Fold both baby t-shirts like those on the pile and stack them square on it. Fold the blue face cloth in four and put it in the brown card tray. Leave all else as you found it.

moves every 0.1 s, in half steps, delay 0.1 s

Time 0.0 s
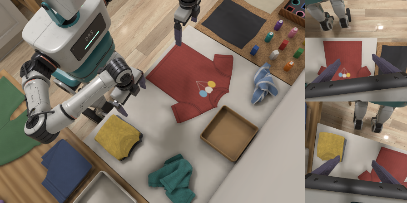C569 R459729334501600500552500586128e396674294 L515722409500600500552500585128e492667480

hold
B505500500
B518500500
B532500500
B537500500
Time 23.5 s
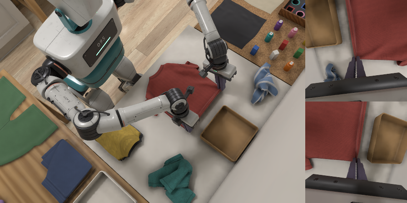C569 R515760310521596483575473439004e431684298 L554760357521596483425527561005e513683438

hold
hold
hold
hold
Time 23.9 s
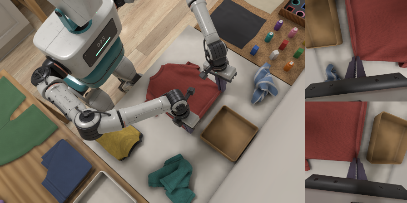C569 R516760309522596483574472439004e431684298 L555760357521596482426528561005e513684438

hold
R500496500500500500530 L500496500500500500529
R500492500 L500492500
hold
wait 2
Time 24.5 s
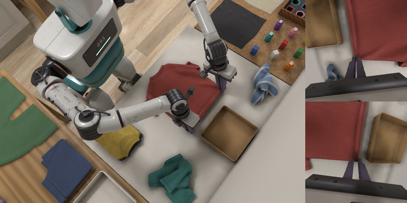C569 R516759309522596483574472439027e431684298 L555759357521596482426528561007e513683438

hold
hold
hold
hold
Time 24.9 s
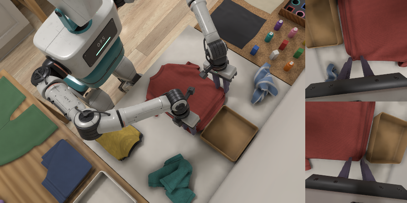C569 R516759309522596483574472439034e431684298 L555759357521596482426528561034e513683438

R500478500 L500478500
R498456501 L500456500
R496448500 L501446502
R496452500500500500503 L502452503501500502503
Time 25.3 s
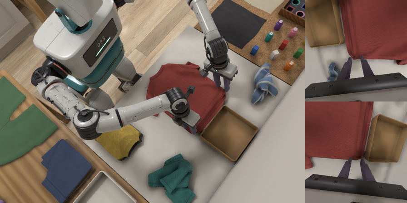C569 R516755309522596483574472439034e430682298 L555755357522596482426528561034e512681438

R489454502502500503500e494474506 L500454507502500503500
R483454506504500507506e494474506 L493456511506500506506
R473456510507500507500e491478501 L487456525507500507500
R463458513508500509509 L481458533507500507506
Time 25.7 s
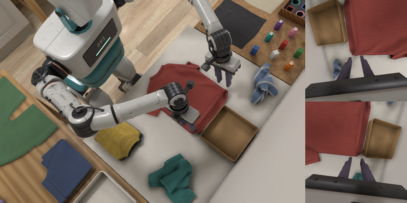C569 R513744310519597484575475439034e428676299 L554744359519597484425525561037e511677438

R452458518506500510500 L475458546507500507500
R443458521505500509504 L467458553505500509503
R433460525507500507500 L462460564505500509500e493470554
R427462526507500507503 L457462571508500509504
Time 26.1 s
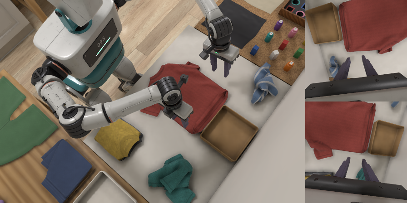C569 R503735314513598489576483438047e423671297 L549735368513598489424518562046e510673445

R419462529505500509500 L454462578508500509500
R419466529505500509500 L454468578507500507500
R448480518504500507500 L471480551
L489494516502500503500
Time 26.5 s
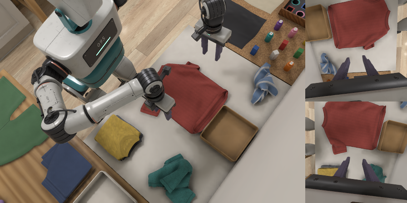C569 R486727320509599493577489437050e413666292 L539727385508599493423510563050e508668459

L500502500
hold
R497500502500498500500 L498500501500500500495
R488500507501488502500 L494502506
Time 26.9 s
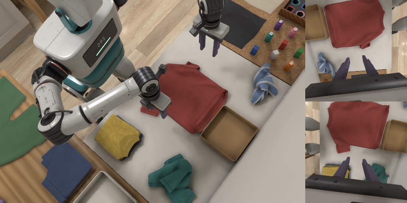C569 R484726321507600494577491437050e412666292 L538726387507600494423509563050e508667461

R480500513501476502500 L487502510501498502491
R474504516501470502500 L481502512
R474504516499468503500 L481504512503500501487
R476506515499468503500e489500493 L484506512
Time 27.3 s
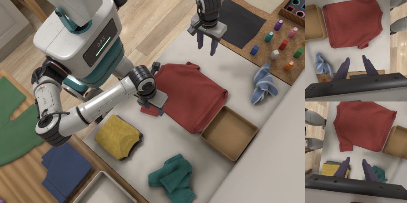C569 R480726323507600496586492450050e410667290 L535726389506600495423508563050e507667463

R476508515501470502497 L486508511501500502493
R477508512501470502500 L485510509
R479510511499468503500 L484512508502500503496
R480512513499468503500 L486512508
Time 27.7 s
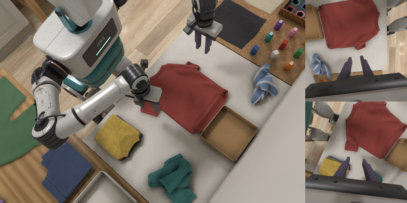C569 R475728326506600497596493472050e407668288 L531728391505600496423507563033e507668466

R481512512499470503500 L486512508501500502496
R483514511499470503500 L486514508501500502500
R483514511501470502500 L487516506501500502496
R485516509502470503500 L487518506501500502500
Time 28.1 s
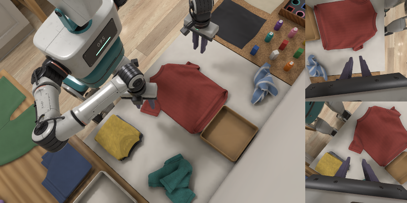C569 R470731329505600497600495496047e407670286 L528731393504600497422505563025e507669467

R485518509500470504500 L490516506501500502495
R486518508499470503500e498506497 L490518506501500502500e499500503
R488518507501468502500 L490520504501500502496e498498501
R487520506501468502500 L489518502501500502500
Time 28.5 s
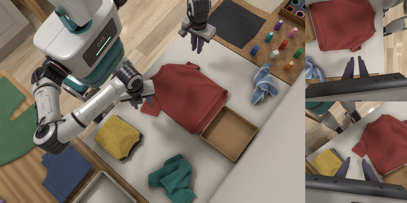C569 R467734331504600499599497516047e406672285 L526734394503600497422504563016e507670469

R490522506499470503497 L492520503501500502497
R493520504499470503500 L494522501501500502500
R493522504501470502500 L494522501501500502500
R493524504501470502500 L493522500501500502500
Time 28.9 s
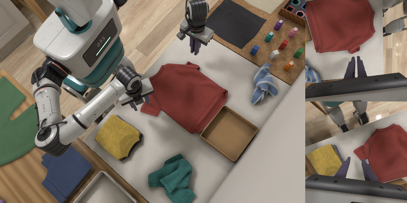C569 R465739332502600499591498542044e406675284 L524739394502600498422502563008e508671469

R495524503499470503500 L494522499501500502492
R497524502499470503500 L497524499501500502500
R498524501501470502500 L497524499
R500530500500474500500 L496526498501500502500
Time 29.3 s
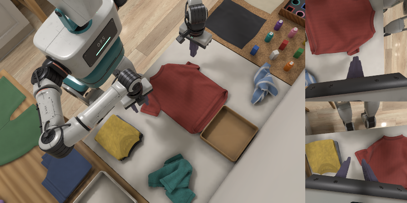C569 R464744333500600500579500562044e408679283 L523744394500600499422501563000e509673468

R500538500500480500500e503512498 L496530498
R500544500500482500500 L497536495
R500544500500484500500 L497536495
R500530500500490500500 L499522498
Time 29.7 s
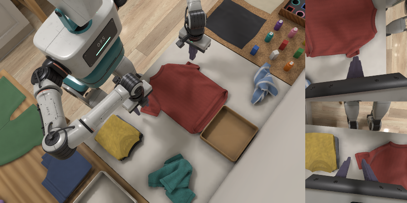C569 R464752333500600500567500575044e408683282 L522751394500600500422500563000e510675467

hold
hold
L500500500
R500502500 L500502500
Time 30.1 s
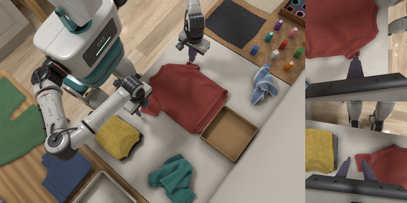C569 R464756333500600500563500578044e409685282 L522754393500600500422500563000e510676467

R497510502 L494514501
R493520504 L487528501
R495522503 L487530501
R497520502 L491526501
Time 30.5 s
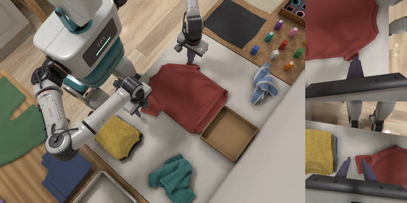C569 R463759333500600500563500577044e409686282 L520758394500600500422500563000e511677467

R498516501 L496522500
R498514501 L497516499e500496496
R500512500 L499512498e500496496
R500508500 L499510498
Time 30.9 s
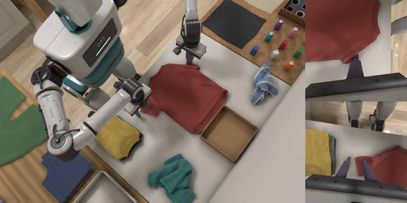C569 R463762334500600500563500577044e409688281 L519762394500600500422500563000e511678467

R500504500
R500504500 L500504500
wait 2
R500504500500500500490
hold
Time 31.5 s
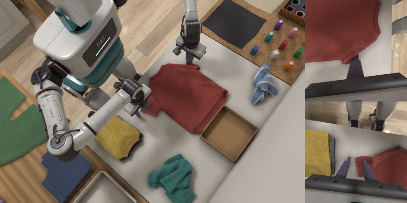C569 R463763334500600500563500577044e409688281 L519763393500600500422500563000e511678466

R502504499
hold
hold
hold
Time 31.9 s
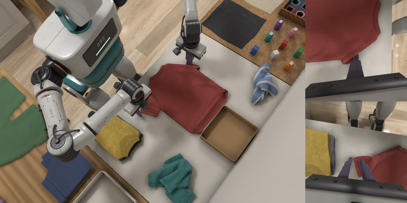C569 R463763334501600501563499577034e409688281 L519763393500600500422500563000e511678466

R499504498498500501490
R501504497
R501504497498500501490
R501504497
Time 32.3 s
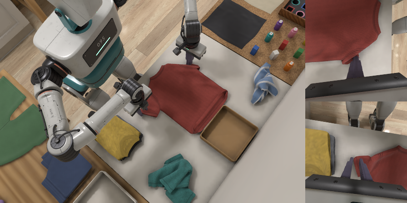C569 R463763334501600500563499577015e409688281 L519763393500600500422500563000e511678466

R502504496499500503493
R504504495499500503493
R502504496500500500495
hold
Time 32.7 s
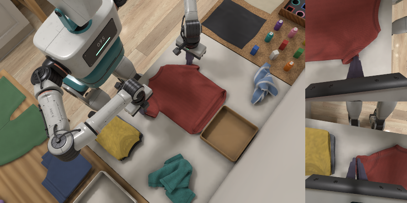C569 R464763333500600500563500577002e410688281 L519763393500600500422500563000e511678466

hold
hold
hold
R501502497 L505504504500514500500
R502502496 L509504511500528500500
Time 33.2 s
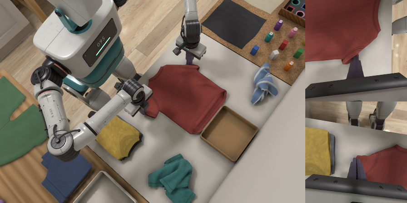C569 R464763333501600500563499578002e409688281 L519763394500600500423500564000e511678466

L511504514502532499500
R503500498 L511504514502532499500
L512504512500532500500
R503498498 L512504512500532500500
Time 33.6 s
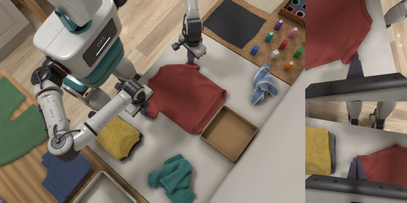C569 R464763333500600500563500577002e409688281 L521763396500600500438500579000e511680469

L512504512502534499500
R503498498 L511504510503534501500
L508504509501532502500
R502500499 L508504509500532500500
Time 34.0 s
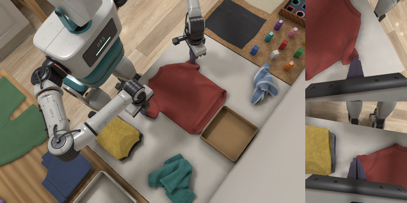C569 R465762332500600500563500578002e410688281 L523763398500600500462500593000e511681470

R502500499 L509504506500532500500e499500503
L509504506502532499500
R501500497 L510504505502532499500
R502500499 L510504505500532500500
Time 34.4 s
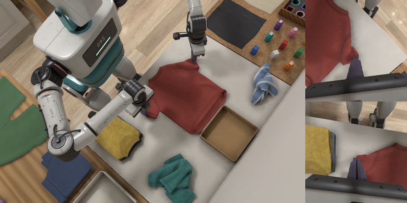C569 R465762332500600500563500578002e410688281 L525763399500600500485500599000e511682471

R502500499 L512504504500532500500
R502500499 L511504503500532500500
L513504502502532499500
R502500499 L513504502502532499500
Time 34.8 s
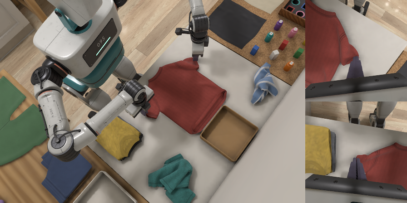C569 R465762332500600500563500578002e410688281 L527763399500600500509500600000e511683472

R502500499 L513504499500532500500
R502500499 L513504499500532500500
L512504497500532500500
L514504496500532500500e502500492
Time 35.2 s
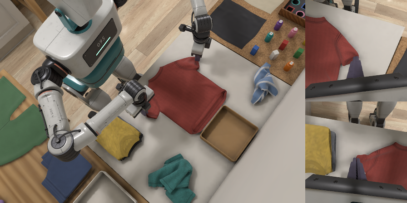C569 R465762331500600500563500578002e410688281 L530763399500600500533500595000e512684471

R502500499 L514504496500532500500e502498492
L516504495501532497500
L515504493501532497500
L513504494500530500500
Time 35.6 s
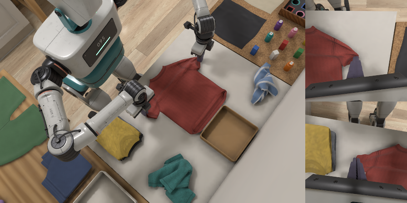C569 R465762331500600500563500578002e410688281 L532763398500600500552500586000e512684469

L508504497500518500500
hold
hold
hold
R500500500 L500504507500488500500
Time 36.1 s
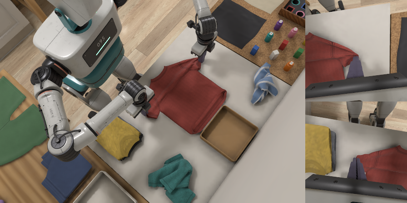C569 R465762331500600500563500578002e410688281 L534763397500600500563500578000e513685468

R498500501 L498504513500474500500
L498504515500468500500
R499500503 L495504515500468500500
R499500503 L493504516501468502500
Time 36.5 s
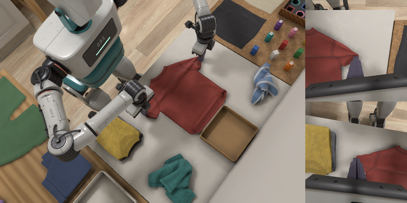C569 R465762331500600500563500578002e410688281 L533763398500600500553500585000e512685470

R497500502 L493504516501466502500
R497500502 L493504516500466500500e495494510
L492504514500468500500
R498500501 L492504514501468502500
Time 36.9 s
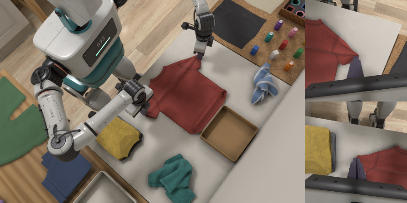C569 R465762332500600500563500578002e409688281 L532763401500600499527500596000e511684473

L492504514501468502500
R498500501 L491504512501468502500
L490504511500468500500
R498500501 L488504512502466499500
